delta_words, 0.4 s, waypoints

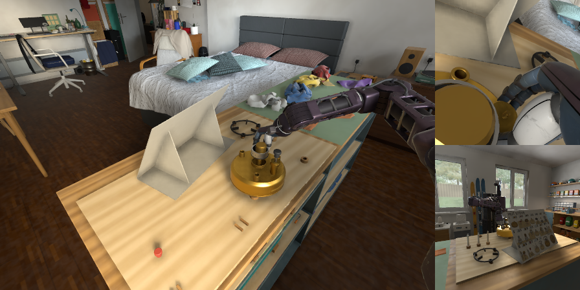R 151 459 621, -16 98 -7, -41 0 91, 29, tips 12 18 104, 20 60 106, 5 59 105, -8 35 47, -18 35 43. Base. Camera 573, -1 58 82, 100 1 0

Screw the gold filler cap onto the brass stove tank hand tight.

R up 2 tipaway 0 close 2t500499500i500501500m500501500r500500500l500500500 B500500500
